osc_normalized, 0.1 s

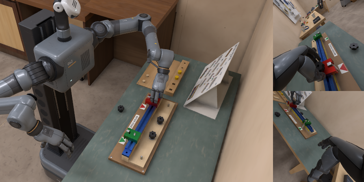R 338 -420 182, 0 0 -100, 91 42 0, 96, tips 17 -13 122, 29 106 123, 6 107 125, -18 107 121. L 520 129 113, 0 1 -100, -28 96 1, 44, tips 17 -16 124, 26 -77 124, 6 -77 124, -13 -40 64. Camera 907 -859 1179, -32 64 -70, 86 50 6

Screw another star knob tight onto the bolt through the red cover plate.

[0.000, 0.000, 0.000, 0.000, 0.000, 0.000, -1.00, 0.000, 0.000, 0.000, 0.000, 0.000, 0.000, 0.000, 0.000, 0.000, 0.000, 0.000, 0.000, 0.000, 0.000, 0.000, 0.000, -0.002, 0.278, 0.08, 0.000, 0.000, 0.000, 0.000, 0.000, 0.000, 0.000, 0.000, 0.000, 0.000, 0.000, 0.000]
